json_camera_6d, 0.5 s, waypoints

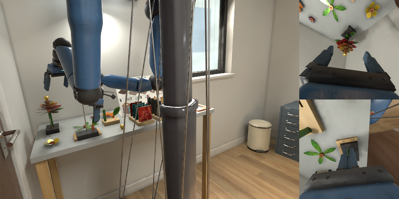R -299 110 937, -10 98 15, 48 18 -86, 5. L -492 -72 888, -38 80 46, -52 23 -83, 94. Base. Camera 393, -6 -97 -23
{"right": {"position": [-0.299, 0.110, 0.937], "rotation": [0.870, 0.010, 0.493, 0.484, 0.177, -0.857], "gripper": 0.005}, "left": {"position": [-0.492, -0.072, 0.888], "rotation": [0.770, 0.547, -0.328, -0.515, 0.230, -0.826], "gripper": 0.094}, "base": [0.000, 0.000, 0.000]}

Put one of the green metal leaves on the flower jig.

{"right": {"position": [-0.299, 0.118, 0.940], "rotation": [0.870, 0.011, 0.493, 0.484, 0.178, -0.857], "gripper": 0.000}, "left": {"position": [-0.492, -0.072, 0.888], "rotation": [0.770, 0.547, -0.328, -0.515, 0.230, -0.826], "gripper": 0.094}, "base": [0.000, 0.000, 0.000]}
